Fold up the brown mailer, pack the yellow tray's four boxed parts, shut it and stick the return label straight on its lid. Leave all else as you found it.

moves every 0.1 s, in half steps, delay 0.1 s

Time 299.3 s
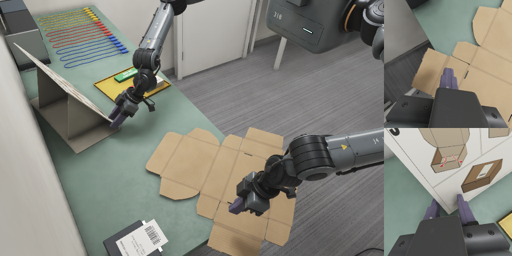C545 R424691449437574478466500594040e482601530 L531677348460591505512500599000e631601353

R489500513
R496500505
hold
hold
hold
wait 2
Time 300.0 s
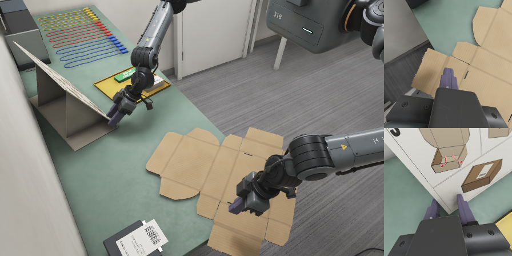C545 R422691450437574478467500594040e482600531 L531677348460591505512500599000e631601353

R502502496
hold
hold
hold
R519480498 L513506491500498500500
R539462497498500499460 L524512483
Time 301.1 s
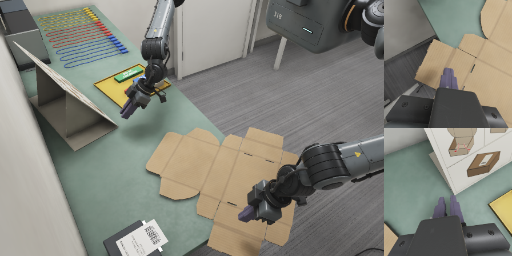C545 R445683449444579476456497590000e480596536 L540681342458591504509500600000e640600353

R605510493515476487500 L529514481500498500500
R605510493515476487500 L527512480500498500500
R606508491514476485500e501500476 L527512480499496502500
R607508494514476485500e501496470 L529514481
R606508496515476487500 L529512481502498501500
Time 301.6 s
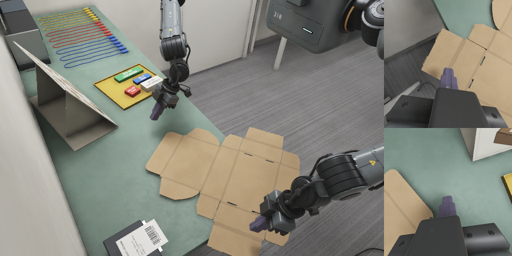C545 R474685448460588476436492576000e481596531 L548685336457590503507500600000e646599354

R605508495515476487500 L527514482502496501500
R605508493515476487500 L527516482499496502500
R605508495515476487500e508506451 L524516483
R606510496515476487500e510504447 L522518486500498500500
R605508495513476486500e513494440 L516520490
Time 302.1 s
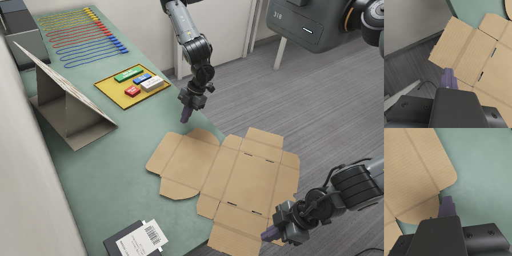C545 R501687447474595480420491560000e483598519 L555689332456590502504500600000e650598355

R605506493514476485500e515482432 L511520492
R605506495515476487500e520474421 L504522495
R606506497515476487500e526482424 L503522499
R606506497515476487500e530480423 L502522501
R603508498515476487500e535488428 L499522502
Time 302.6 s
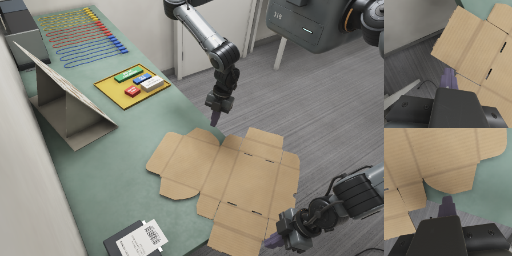C545 R533689446491599491407495536000e490593498 L557695331456590502504500600000e649600355

R599510497513476486500e538508439 L498518499
R592518498512480488500e541524447 L500512500
R559536497508488493500e532532466 L502508501
R525550499504494495500e519534487 L500508500
R504546500501498498500e510526498 L497510501
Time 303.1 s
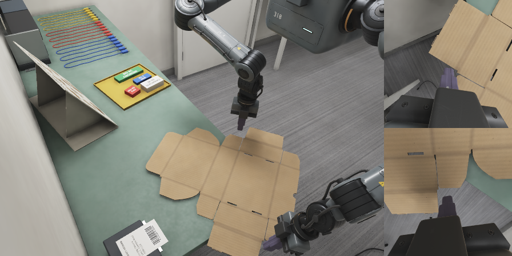C545 R552695446500600500402500522000e499599487 L557699331457590502504500600000e648602355

R500532500 L497508501
R500516500
hold
L500500500
hold
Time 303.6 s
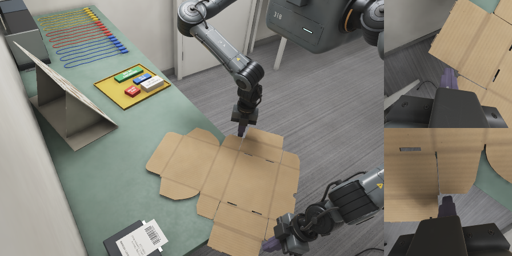C545 R552701446500600500402500521000e500601487 L557700331456590502504500600000e648602355

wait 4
R499498502
hold
hold
hold
R503500490 L496500518
R501500485500502500500 L493500537499498502500
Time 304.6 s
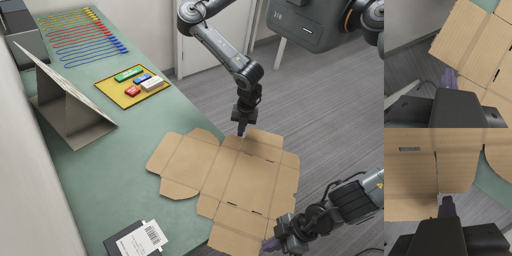C545 R552701446500600500402500521000e500601487 L556700331456590502504500600000e648602355

R477500502500508500500 L503500544501492503500
R450500525500512500500 L519500544501488503500
R438494532499514502500 L520502552502488501500
R435490533498514504500 L521502552502488501500
R434492531498514504500 L521500552501488503500
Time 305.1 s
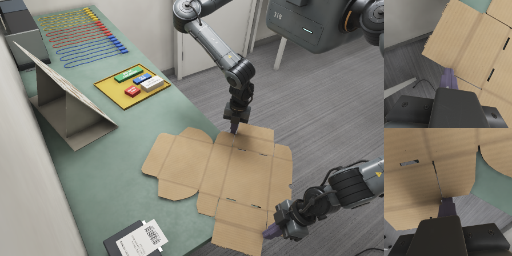C545 R542700450499600500405499530000e493600496 L559700343455589497495501600000e655600357

R432496530498514504500e469482551 L522500555501488503500
R431498529497514505500e471480551 L521502557501488503500
R430498526495516506500e475484552 L520500561501488503500
R430500526494516508500e477486553 L514494564502486501500
R431500523494516508500 L504490566501486503500
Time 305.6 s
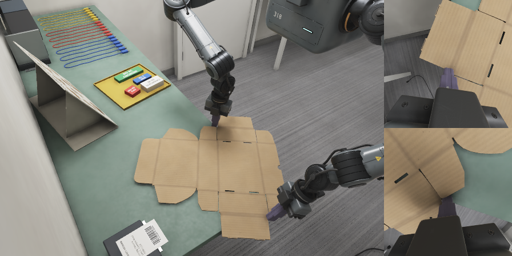C545 R523700458494600498410495543000e485595510 L565700358455589491482501598000e661597358

R430498517492518507500 L506492571503488504500
R430498511489518508500 L511496574503488504500
R437498505489516510500 L515500576501486503500
R444498502487514509500 L513500575501486503500
R447496499485514508500 L510500576503488504500
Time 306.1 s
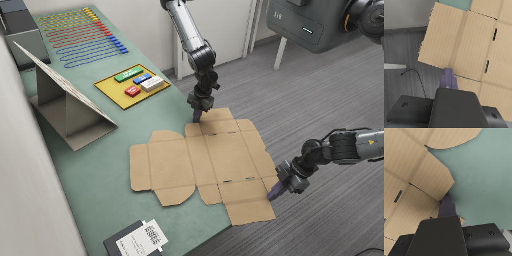C545 R504699463485599493418491556000e481593523 L569698375455588484468502595000e663600359

R450496498482514509500e493494543 L508500579503488504500
R457496497480514506500e494494548 L508502579503488504500
R462498500480512504500 L509504578503490504500
R467498500480510504500 L510506576502490505500e492538512
R471498500480510504500 L511508570502490505500
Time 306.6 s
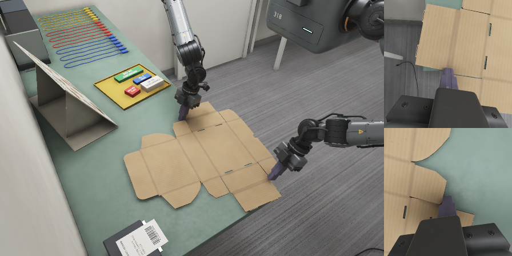C545 R490699464476595481426494567000e480592536 L572699395456587478458501591000e661608362

R480498499484508501500 L506504552503494504500
R489500499489504499500 L502504532502496501500
R496500498 L499502515
hold
hold
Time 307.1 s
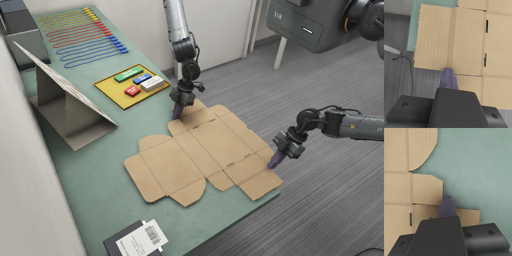C545 R486698464473593474430500571000e480593542 L574700404456587476453500588000e660614364

hold
R504478497 L499476502
R504462497 L499452502
R502470496 L496464500
L496488498
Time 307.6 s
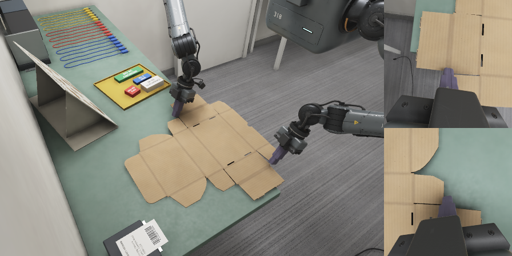C545 R486693464473593474430500571000e479590543 L574693404456587476453500588000e662611363

L496498500
hold
hold
hold
Re499494497 L497502501
Re500492496 Le496498503
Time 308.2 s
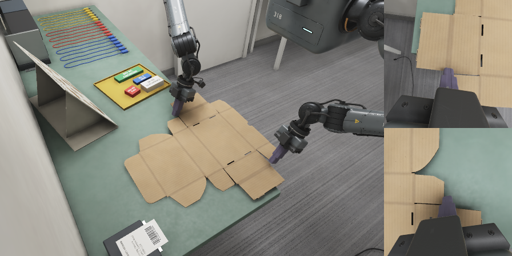C545 R486693464473593474430500571000e479590543 L574693404456587476453500588000e662610363

Re502492496 Le496494503
R503502499e502490496 Le496492505
Re503488495 Le495488506
R503502499e503486495 Le494486508
Re503484493 Le494484508
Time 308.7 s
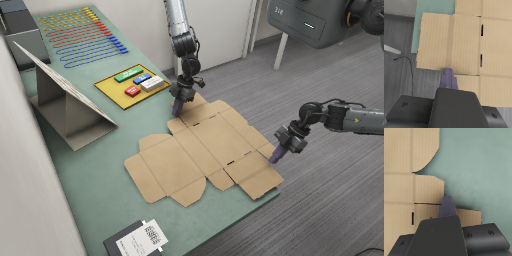C545 R486693464474593474429500571000e480586541 L574693404456587476453500588000e660607364

Re503484493 Le491484509
Re505484494 Le491482509
Re506482492 Le491480509
Re505482489 Le491480509
Re504482491 Le493482510
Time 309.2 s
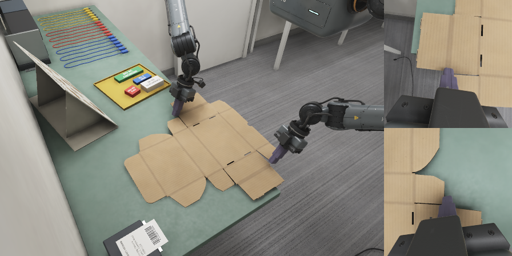C545 R486693464474593474430500571000e481581539 L574693404456587477453500588000e658602367

R503500499e505486494 Le494484508
Re505488494 Le495486506
Re503490495 Le496488505
R501498498e502492496 L500498500e496490503
Re501494498 Le499494502
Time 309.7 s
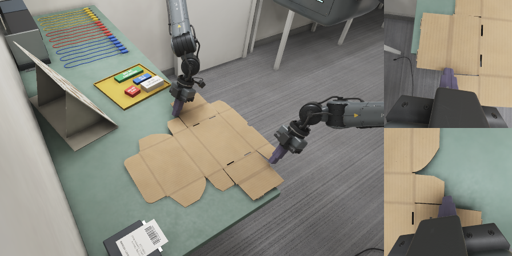C545 R486693464474593474429500571000e482578537 L574693404456587477453500588000e657598368

hold
hold
hold
Re505512513
Re511530532
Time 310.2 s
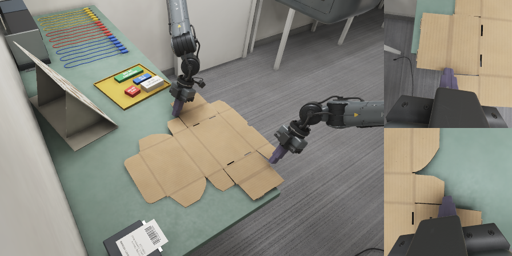C545 R486693464474593474429500571000e483579538 L574693404456587477453500588000e657598369

Re518540542
Re520542541
Re522540537
Re524540534
Re526540533
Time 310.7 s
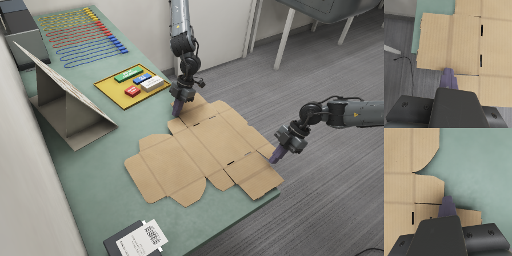C545 R486693464474593474430500571000e488590548 L574693404456587477453500588000e657598369

Re527540531
Re529540527
Re532540526
Re533538523
hold
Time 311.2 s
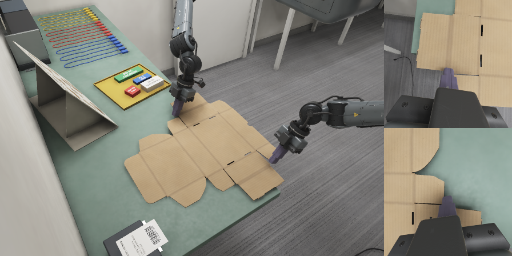C545 R486693464474593474429500571000e496601555 L574693404456587477453500588000e657598369

hold
L497500501
hold
hold
R502510501 L500510500
R502520501 L497520501
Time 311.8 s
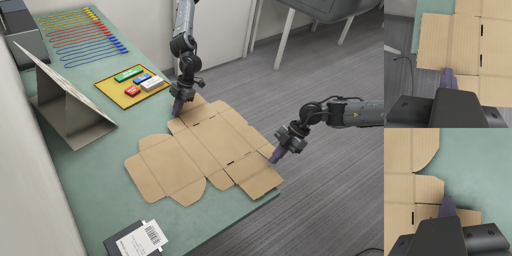C545 R486693464474593473429500571000e497602555 L574693404456587477453500588000e656598369

R503524499 L499522502
R501520498 L500520500
R495512502 L506512496
R488502506 L510500494
R488480506 L509480495
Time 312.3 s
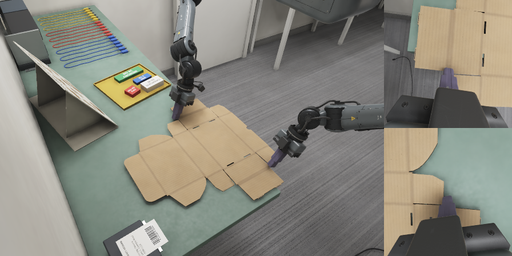C545 R485698464474593473429500571000e498603555 L575698404456587477453500588000e656600370

R495464502 L504466497
R498472499 L501474498
hold
hold
hold
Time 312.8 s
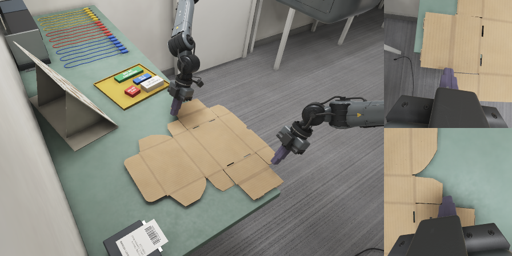C545 R484693465474593473429500571000e497601556 L576693403456587477453500588000e658597368

R500490500 L461500479514500509500
R506482496499500502540 L427498458527500517500
R534488474492494507540 L416496444532500517500e481474475
R570498456486488511540 L419496448532500517500e475482479
R589502449483486512540 L420496450533500518500
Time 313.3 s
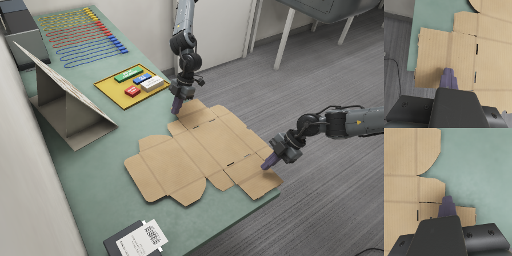C545 R490691461472591469427501568000e498603557 L561693394446584492454478586000e654592364

R586500446481486511540 L418496449533500518500
R584500445483486512540e506516474 L414494448532500517500
R586500446482486514540e502514459 L416494449532502517500
R586500446482486514540e505516449 L418492449531502519500
R585500448482486514537 L418494449531500519500
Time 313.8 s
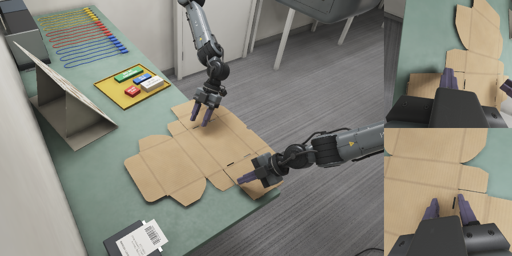C545 R514691447467581451418502558058e501608548 L538692380432571517461446575000e644596363

R583498447481486513500 L416496449532500517500
R585498448481486513500 L416498449528500516500
R583498447482486514500e526524417 L420516448519500511500
R579502451483486512500e534524421 L428532452510500507500
R546514469e530520452 L456524472
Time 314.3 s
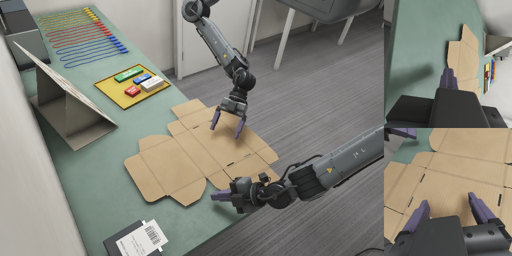C545 R538691432467567433411500545088e508615527 L516693365423555532471425559000e620605369

R515526492496498503500 L487510489500498500500
R502526501 L504506495
R502520501 L503502499
R500512500 L498500499500500500500
R500510500496500503500
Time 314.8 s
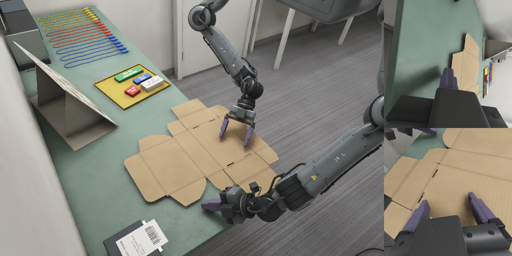C545 R542697430466564431410500543088e512618525 L512695363422554533471424558000e617606371

R502508501490500515500e528518487
R505506504485500526500e551534487
R505508507483500530500e565540494
R504508506483502530500e569540500 L499500506
R500508504489502523500e556530503 L476500535
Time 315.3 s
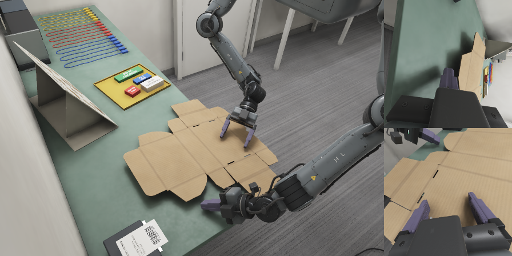C545 R543696430456546423411489544088e525626523 L512695363422554533471424558000e616606371

R498510504495502515500e539520503 L455500565
R491510505498502508500e521510503 L443498581
R492510503504500502500e505502504 L448496575
R493516501512500488500e481494517 L469480545505500503500
R491520500520500476500 L487462514513502506500
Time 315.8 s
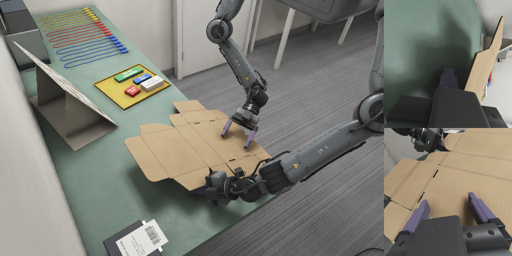C545 R544696431453538421412484545088e528628525 L500695380422554533472423558000e612609375

R490524502524500469500 L493452497514502509500
R489526504523500467500 L492446498514504507500
R492528507524500465500 L509432513513512500500e516466466
R497528510523500467500 L530418525512522493500e525448452
R501526512516498476500 L547418536511528487500
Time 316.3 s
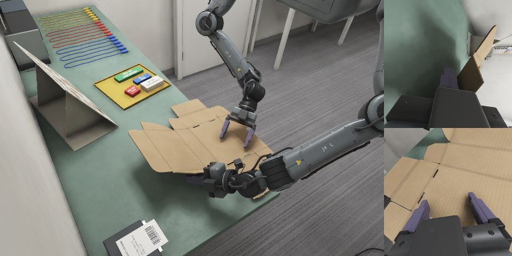C545 R542697429466564431410500544088e517622531 L502677382425546547478415549000e617602368

L560428546508528484500
L572442554504526482500
L579456558500524482500
R505524509 L579470562496518485500
L580484565495512487500
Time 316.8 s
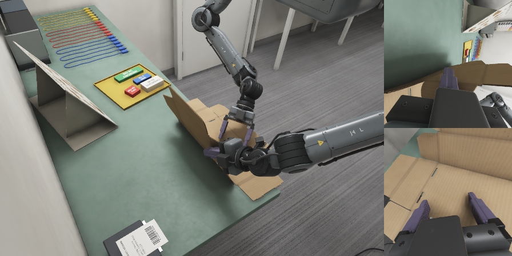C545 R542697430468567433410501543088e516622532 L520662396444555562477418552000e628591359

L582502566493508488500e547480489
L578518564492504489500e543486494
L573536560489502490500
L565546554488500492500
L540532532
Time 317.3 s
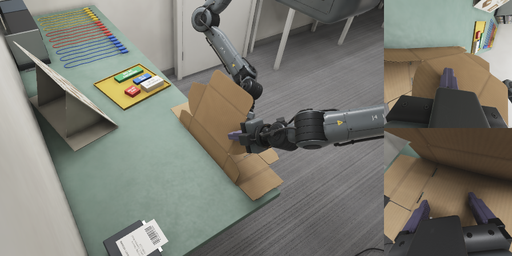C545 R542697430468567433410501543088e516622532 L538667411452565559472425560000e640589359

L513510506497500501500
L482490467497502505500
L464482432498504508500
L456482417497506512500
L454488416492504512500
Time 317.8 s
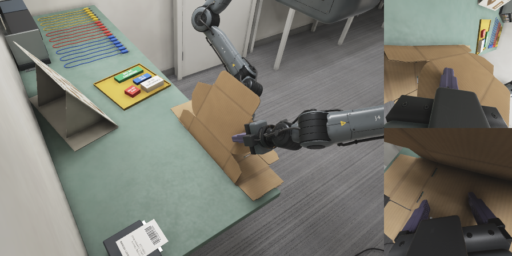C545 R542697430468567433410501543088e516622532 L534666401449565557477426563000e638587358

L453504418488502512500
L456520417485498513500
L476538422482496514500e482504500
L500554427479496512500
L521566433479496512500
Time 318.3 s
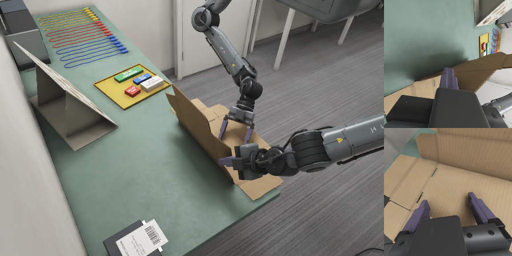C545 R542697430468567433410501543088e516622532 L526672380442566548484433572000e632588358

L531566444481496511500
L525542467488498507500
hold
L502502501
hold
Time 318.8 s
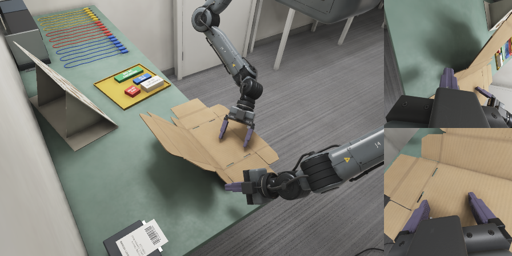C545 R542697430468567433410501543088e516622532 L530682370437567540487441580000e635591359

hold
hold
hold
L505502504
hold
hold
